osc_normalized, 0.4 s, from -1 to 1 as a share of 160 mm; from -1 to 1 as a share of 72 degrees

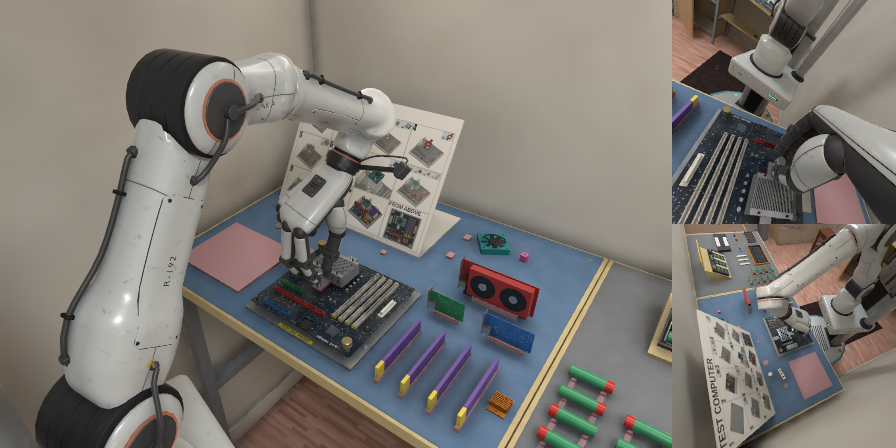R 470 190 75, 0 0 -100, -100 2 0, 13, tips 21 49 177, 34 83 179, 9 83 178, -15 61 80, -31 60 73. Base. Camera 65 -424 667, 49 67 -56, 79 -61 -4

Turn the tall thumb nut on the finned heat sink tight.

[-0.001, 0.009, 0.011, 0.001, 0.000, 0.631, 0.68, -0.002, -0.025, 0.000, 0.001, 0.033, 0.001, -0.001, 0.032, 0.001, 0.003, -0.022, 0.045, 0.002, -0.019, 0.039, 0.000, 0.000, 0.000]
